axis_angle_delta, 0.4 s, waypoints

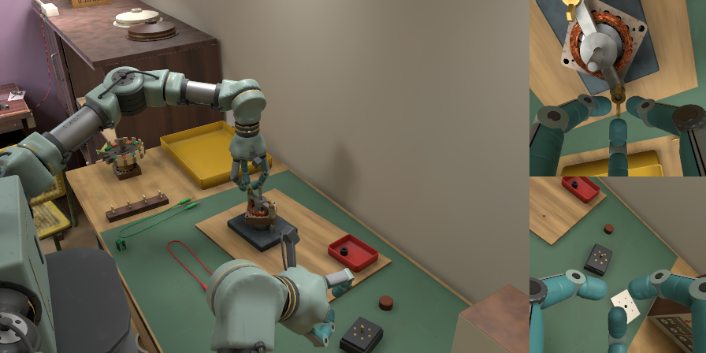R 518 -269 228, 71 34 -61, 42 -91 0, 24, tips 0 -20 133, 17 9 133, -17 10 133. L 601 281 124, -1 5 -100, -93 -38 -1, 16, tips 0 18 146, 14 -8 146, -13 -7 146. Base. Camera 201 -777 804, 34 79 -51, 91 -41 -4

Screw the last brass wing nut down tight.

right position: 0.0 0.0 0.0; thumb: 0.0 0.0 0.0; index: 0.0 0.0 0.0; middle: 0.0 0.0 0.0
left position: 0.0 0.0 1.4; rotation: -0.03 -0.01 1.00 5.8; gripper: 1.7; thumb: 0.0 0.0 0.0; index: 0.0 0.0 0.0; middle: -0.1 -0.1 0.1
base: 0.0 0.0 0.0
